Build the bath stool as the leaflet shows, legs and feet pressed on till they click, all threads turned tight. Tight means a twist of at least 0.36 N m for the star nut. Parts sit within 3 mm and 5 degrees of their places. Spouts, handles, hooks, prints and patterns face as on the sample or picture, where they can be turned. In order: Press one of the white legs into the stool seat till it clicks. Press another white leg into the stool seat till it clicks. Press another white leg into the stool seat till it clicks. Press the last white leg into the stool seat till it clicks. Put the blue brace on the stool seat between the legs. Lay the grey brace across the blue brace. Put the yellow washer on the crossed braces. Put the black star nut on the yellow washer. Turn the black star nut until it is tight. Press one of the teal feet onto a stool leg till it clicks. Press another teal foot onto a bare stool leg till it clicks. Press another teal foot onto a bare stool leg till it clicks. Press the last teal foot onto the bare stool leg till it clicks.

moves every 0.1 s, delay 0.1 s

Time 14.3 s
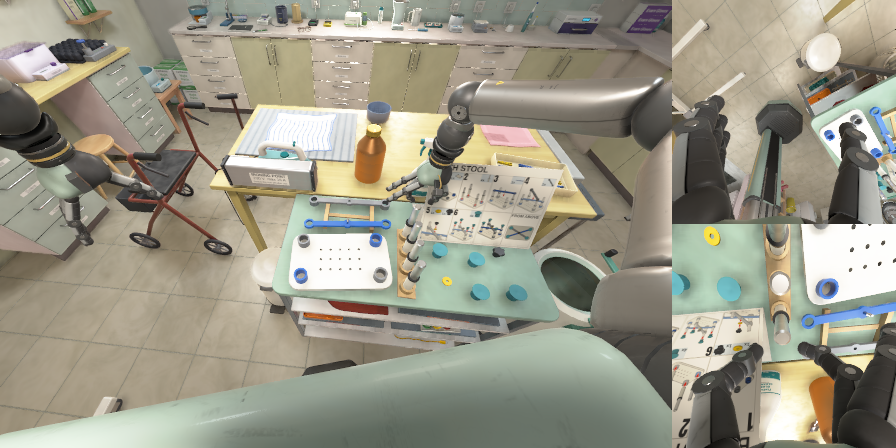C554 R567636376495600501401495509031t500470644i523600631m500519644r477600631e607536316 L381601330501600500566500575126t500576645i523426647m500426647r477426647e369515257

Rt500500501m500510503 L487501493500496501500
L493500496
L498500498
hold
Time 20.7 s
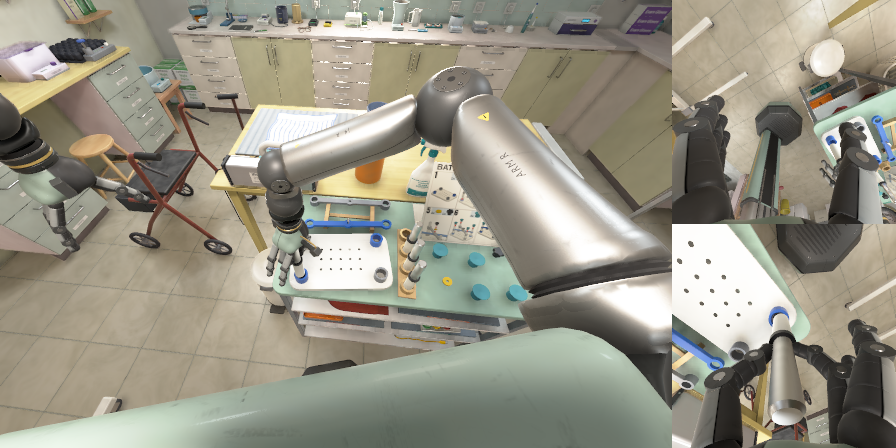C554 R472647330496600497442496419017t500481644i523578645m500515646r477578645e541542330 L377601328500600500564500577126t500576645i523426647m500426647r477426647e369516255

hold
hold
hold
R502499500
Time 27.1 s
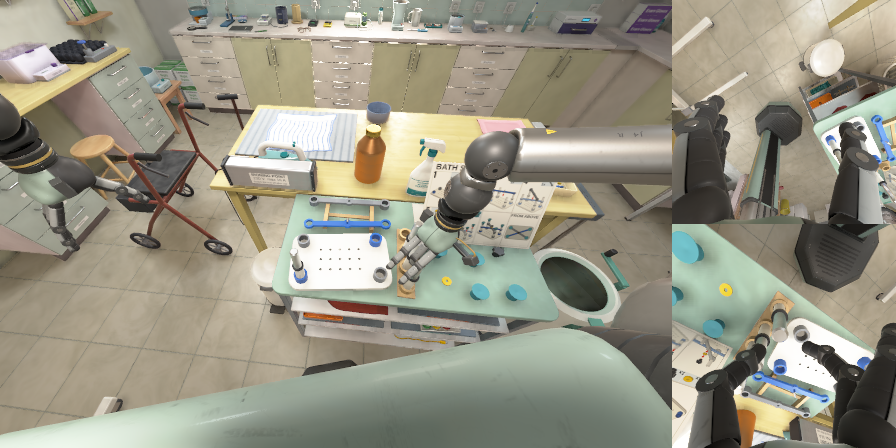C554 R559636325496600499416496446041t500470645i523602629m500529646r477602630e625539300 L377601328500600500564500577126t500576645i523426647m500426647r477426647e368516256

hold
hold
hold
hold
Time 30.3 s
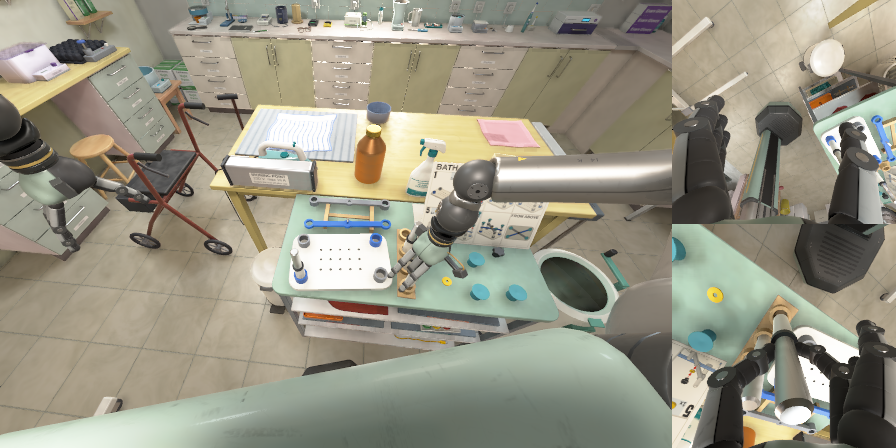C554 R559651324496600498415496447017t500483644i523583643m500518646r477582643e624548302 L377601328500600500564500577126t500576645i523426647m500426647r477426647e368516255

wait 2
Ri500498501r500498500
R500499499
hold
Rr500499501
R500495499
R500488499
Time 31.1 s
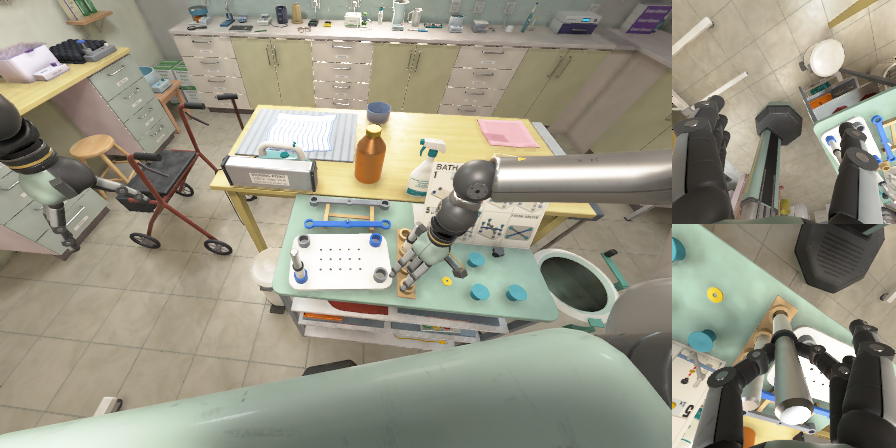C554 R559651324496600498415496447017t500483644i523579645m500518646r477579645e624548302 L377601328500600500564500577126t500576645i523426647m500426647r477426647e368516255

R497483500
R492480503
R484481506e486486514
R474481512500499500500
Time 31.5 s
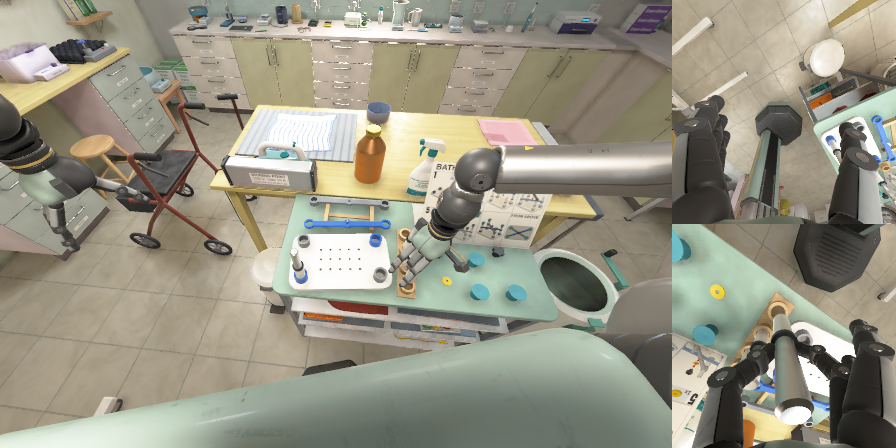C554 R555643326496600498415495447017t500483644i523579645m500518646r477578645e622544304 L377601328500600500564500577126t500576645i523426647m500426647r477426647e368516256

R466483516500498500500
R460485518
R456487520500498500500
R456489520500498501500
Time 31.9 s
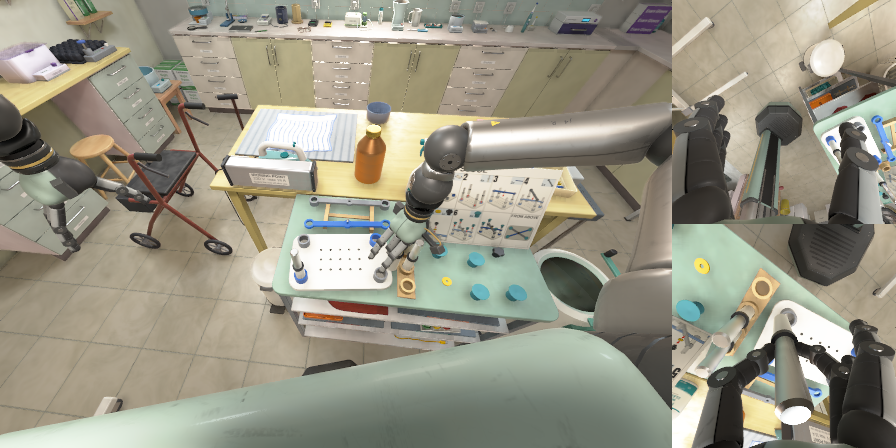C554 R539637334496600498417496445017t500483644i523579645m500518646r477578645e607539316 L377601328500600500564500577126t500576645i523426647m500426647r477426647e368517255

R455490521500498501500e457491524
R456492521500498501500
R456493520500498501500
R456494520500498501500
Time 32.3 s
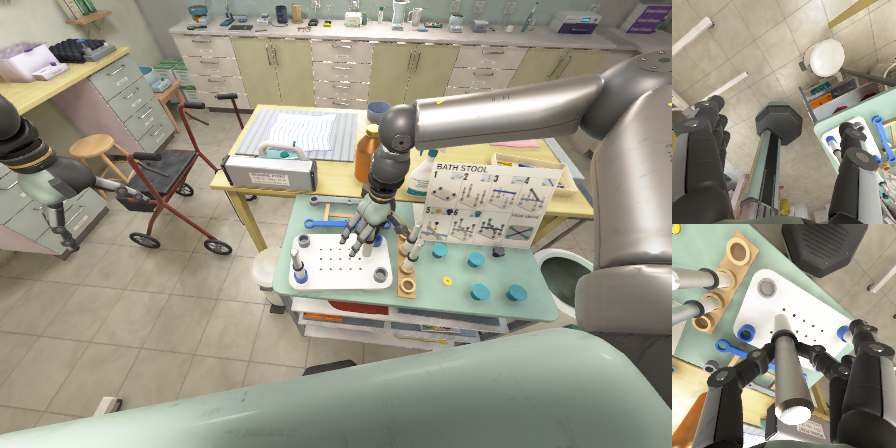C554 R519633343495600497418494443017t500483644i523579645m500518646r477578645e589536325 L377601328500600500564500577126t500576645i523426647m500426647r477426647e368516255

R456496521500498500500
R456498521500498500500
R457501520500498501500
R457503521e450503506
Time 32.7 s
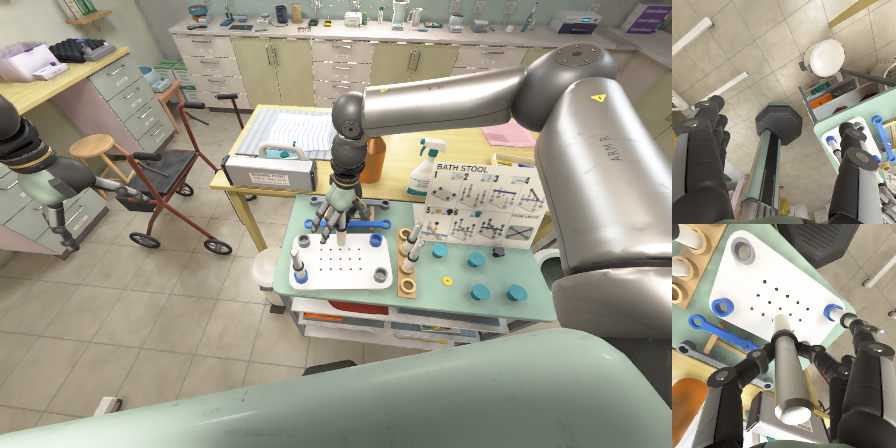C554 R500632353496600496420494440017t500483644i523579645m500518646r477578645e569537330 L377601328500600500564500577126t500576645i523426647m500426647r477426647e368516255

R457506521501498501500
R456509521501498501500
R460514518500498501500
R465519517
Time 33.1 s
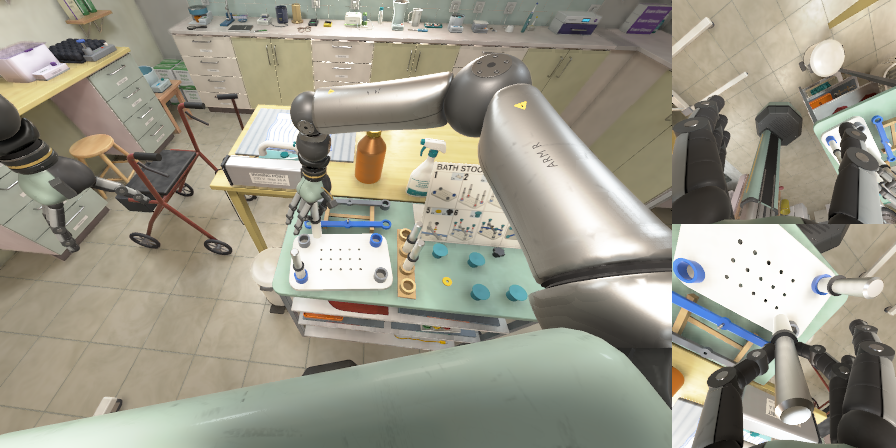C554 R480637362495600495422493438017t500483644i523579645m500518646r477578645e546541331 L377601328500600500564500577126t500576645i523426647m500426647r477426647e369516255

R474522513501499500500
R482523509
R492517504
R499507500
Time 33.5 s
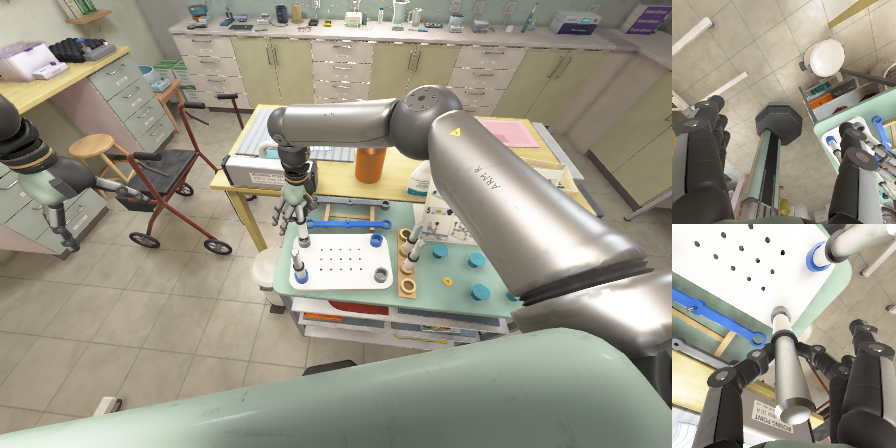C554 R472646366495600496422494437017t500483644i523579645m500518646r477578645e534547328 L377601328500600500564500577126t500576645i523426647m500426647r477426647e369516255

hold
hold
hold
R501499499
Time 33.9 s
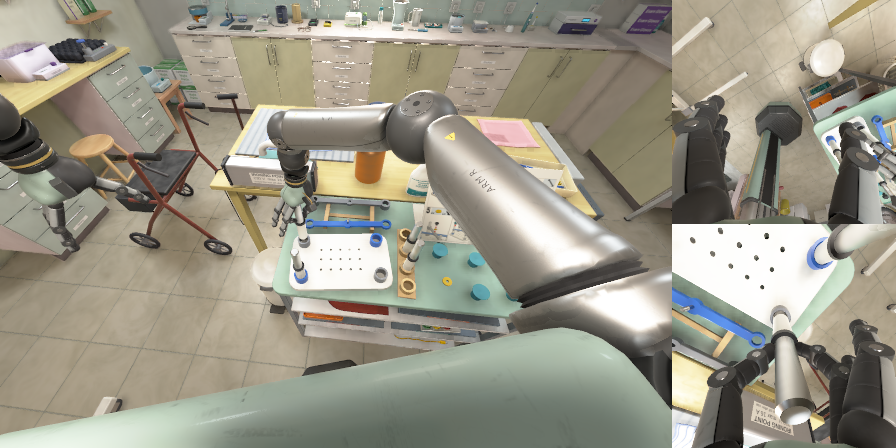C554 R471647367495600496422494437017t500483644i523579645m500518646r477578645e532549328 L377601328500600500564500577126t500576645i523426647m500426647r477426647e368516255

R501500499
R502502498500500501500
R502505498
R503506499
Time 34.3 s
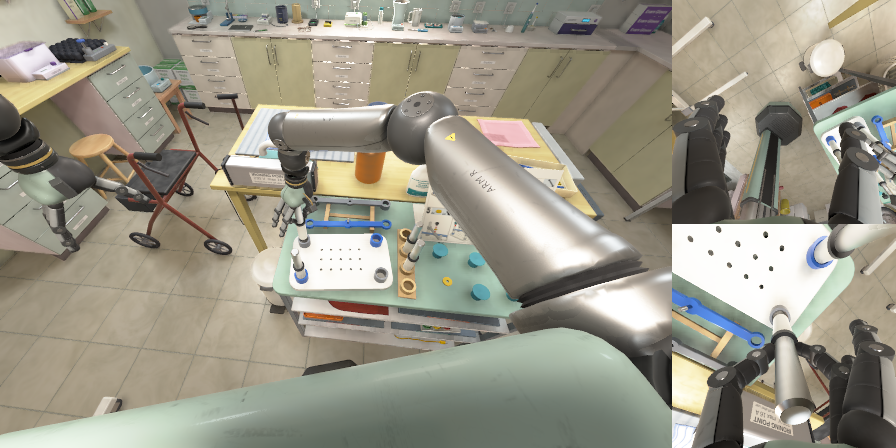C554 R471648366494600496422493437017t500483644i523579645m500518646r477578645e533550328 L377601328500600500564500577126t500576645i523426647m500426647r477426647e369516255

R502507499
R501508499
R501509498
R502511498
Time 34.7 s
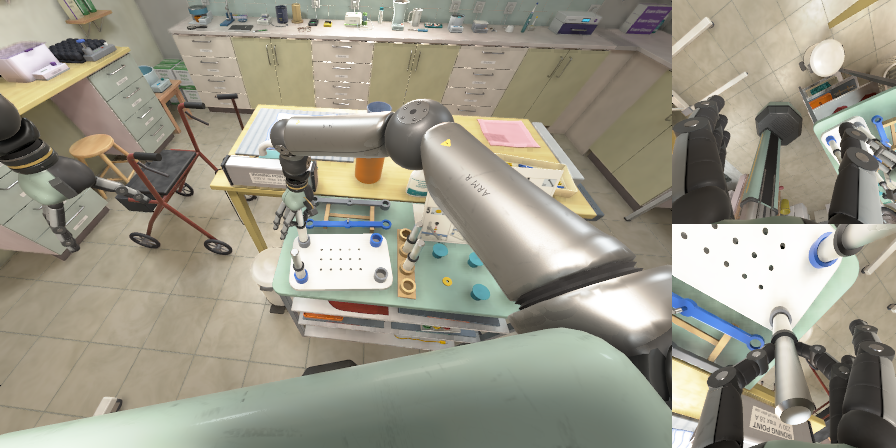C554 R471652367494600496422493437017t500483644i523579645m500518646r477578645e532552328 L377601328500600500564500577126t500576645i523426647m500426647r477426647e369516255

R502513498
R501513499
R501512499
R502511498
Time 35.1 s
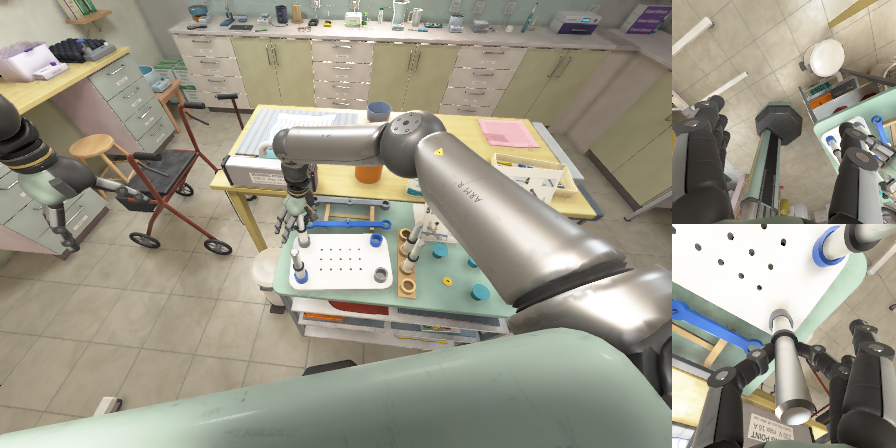C554 R471658367494600496423493437017t500483644i523579645m500518646r477578645e531556327 L377601328500600500564500577126t500576645i523426647m500426647r477426647e369516255

R502510499
R502512499t500526486m500457473
R501514498t500527486m500458475
hold
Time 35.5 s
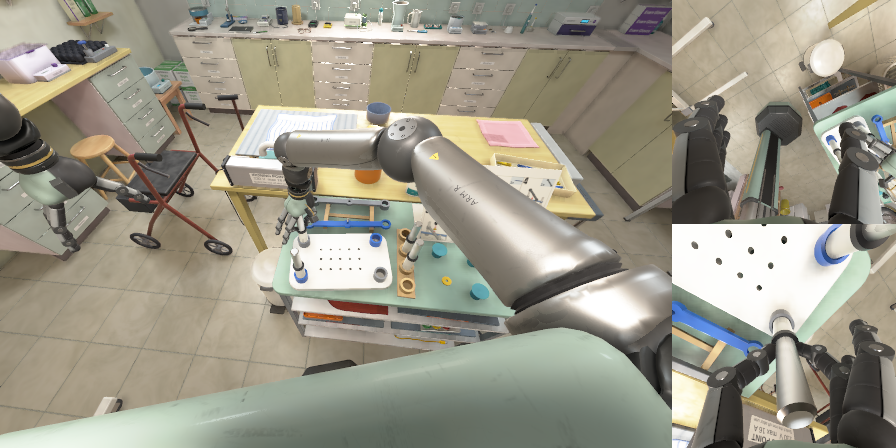C554 R471659368494600497422493437017t500484643i523579645m500519645r477578645e529558328 L377601329500600500564500577126t500576645i523426647m500426647r477426647e368517257

R501512498
R501508498
R501503498
R501499498
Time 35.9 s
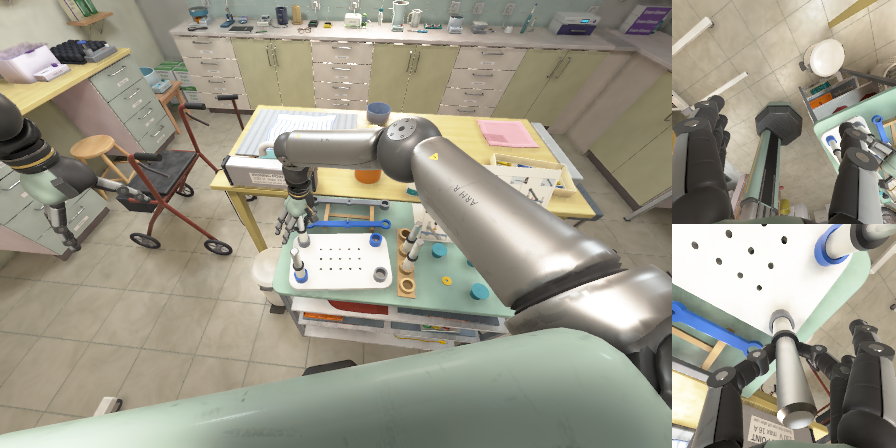C554 R471659368494600496422493437017t500484643i523579645m500519645r477578645e529558328 L377601329500600500564500577126t500576645i523426647m500426647r477426647e368516257

R501497498
R501497498
hold
hold
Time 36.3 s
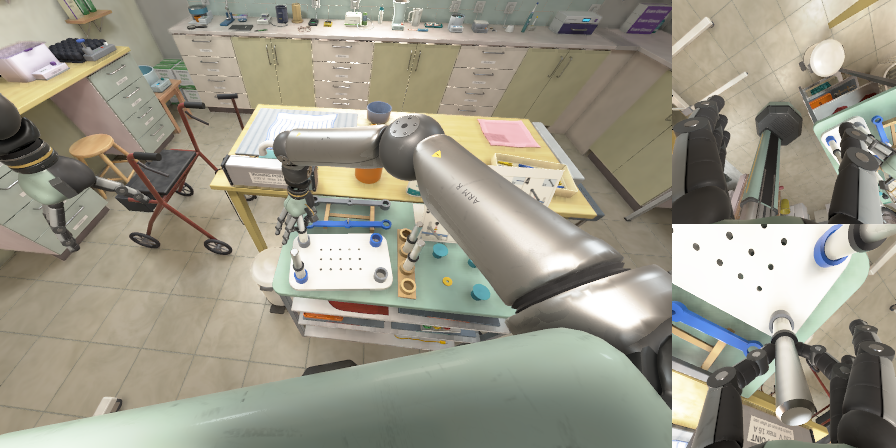C554 R471658366494600496422493437017t500484643i523579645m500518645r477578645e531557327 L377601328500600500564500577126t500576645i523426647m500426647r477426647e369516255

hold
R502498499t500522490m500467484
R502499499t500508497m500488496
Rt500499500m500499500
R502497498m500500499
R502486499t500499500m500500499
R502472499m500500499
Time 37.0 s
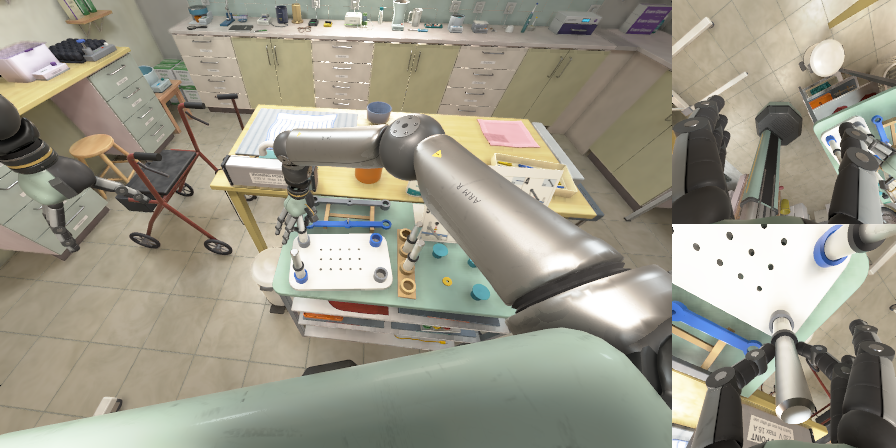C554 R471658367494600496423493437021t500481644i523579645m500520646r477578645e531557327 L377601328500600500564500577126t500576645i523426647m500426647r477426647e369516255

R501464498t500498500m500502500e502476501
R501461498499500500500t500491500i500508496m500506500r500508496
R502464498t500487500i500514492m500509500r500514492
R503467498t500490501i500514492m500506501r500514492
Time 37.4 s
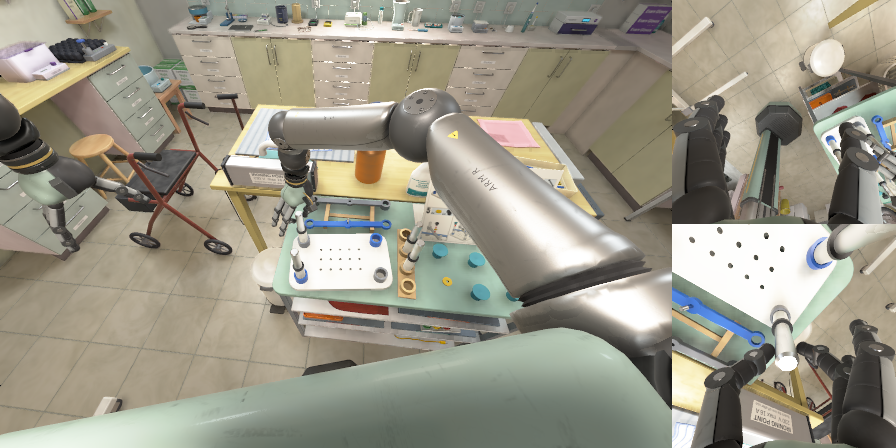C554 R471644366494600496423493437026t500479644i523581644m500523646r477579645e533547328 L377601328500600500564500577126t500576645i523426647m500426647r477426647e369516255

R508473497i500511493r500513491
R514479496i500507494r500512491
R526485492500501500500i500505496r500510492
R536489489i500507494
